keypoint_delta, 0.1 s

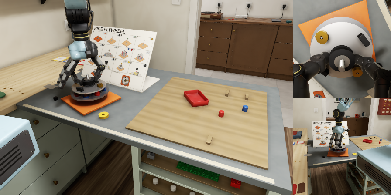R -266 370 855, -1 100 0, -91 -1 -41, 44, tips 0 -36 175, 30 114 166, 0 31 177, -30 114 166. Camera 474, -1 48 88, 100 2 0

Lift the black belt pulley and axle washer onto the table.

R500497500487499494513500506t500516496i500492505m500478494r500492505
